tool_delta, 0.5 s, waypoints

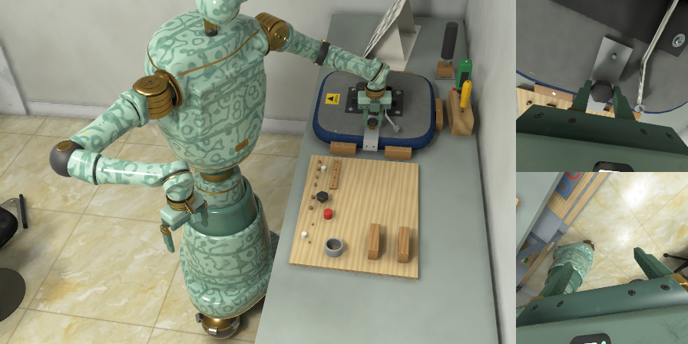R -259 1165 1083, 0 100 1, -69 0 -72, 110. L 329 1276 1688, 1 100 0, 100 -1 -9, 37. Base. Camera 1367, -4 66 75, 100 6 0

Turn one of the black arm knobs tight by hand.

R500500500 L501499500500500453511 B500500500
